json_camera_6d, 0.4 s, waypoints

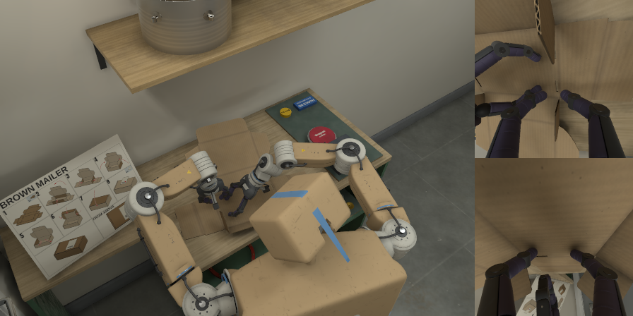R -28 170 1516, -59 62 51, 21 73 -65, 53, tips 0 -35 146, 0 35 147. L -77 145 1489, 12 43 89, -93 36 -5, 21, tips 0 19 146, 0 -19 146. Base. Camera 1269, 0 -66 -75
{"right": {"position": [-0.028, 0.170, 1.516], "rotation": [0.777, 0.276, 0.566, 0.212, 0.732, -0.648], "gripper": 0.053, "thumb": [0.000, -0.035, 0.146], "index": [0.000, 0.035, 0.147]}, "left": {"position": [-0.077, 0.145, 1.489], "rotation": [0.340, 0.829, -0.445, -0.933, 0.355, -0.051], "gripper": 0.021, "thumb": [0.000, 0.019, 0.146], "index": [0.000, -0.019, 0.146]}, "base": [0.000, 0.000, 0.000]}

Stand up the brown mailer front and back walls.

{"right": {"position": [-0.027, 0.182, 1.525], "rotation": [0.793, 0.252, 0.554, 0.214, 0.737, -0.641], "gripper": 0.070, "thumb": [0.000, -0.035, 0.147], "index": [0.000, 0.051, 0.148]}, "left": {"position": [-0.082, 0.129, 1.469], "rotation": [0.163, 0.863, -0.477, -0.964, 0.241, 0.107], "gripper": 0.060, "thumb": [0.000, 0.039, 0.146], "index": [0.000, -0.038, 0.146]}, "base": [0.000, 0.000, 0.000]}
